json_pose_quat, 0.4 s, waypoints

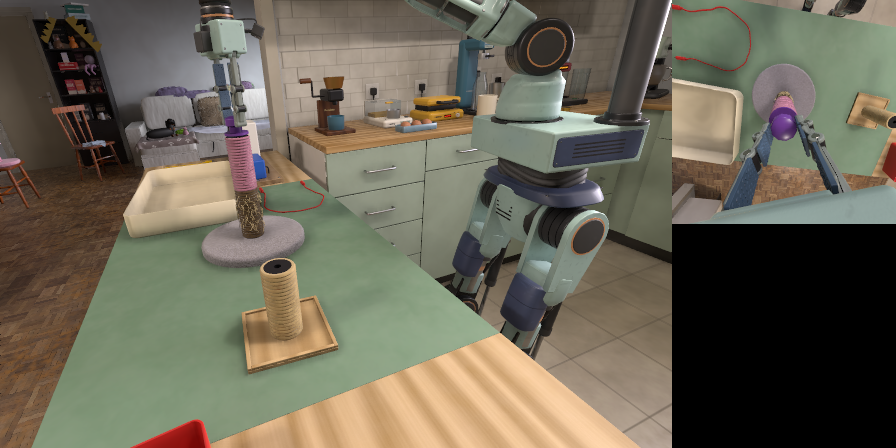R 688 -112 319, 1 1 -100, -55 84 0, 40. Base. Camera 627 731 409, -17 -90 -41, -98 21 -5
{"arm": {"position": [0.688, -0.112, 0.319], "rotation": [0.005, -0.284, 0.959, 0.002], "gripper": 0.040}, "base": [0.000, 0.000, 0.000]}

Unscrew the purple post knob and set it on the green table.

{"arm": {"position": [0.686, -0.112, 0.321], "rotation": [0.003, -0.676, 0.737, -0.002], "gripper": 0.028}}
